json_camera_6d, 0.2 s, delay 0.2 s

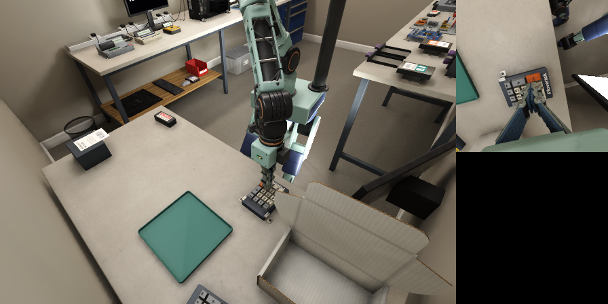R 124 95 726, 6 71 70, 69 -54 48, 0. Base. Camera 642, -7 -71 -70
{"arm": {"position": [0.124, 0.095, 0.726], "rotation": [-0.720, -0.452, 0.526, 0.691, -0.537, 0.484], "gripper": 0.000}, "base": [0.000, 0.000, 0.000]}

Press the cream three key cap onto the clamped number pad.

{"arm": {"position": [0.124, 0.103, 0.731], "rotation": [-0.719, -0.453, 0.527, 0.692, -0.538, 0.482], "gripper": 0.000}, "base": [0.000, 0.000, 0.000]}
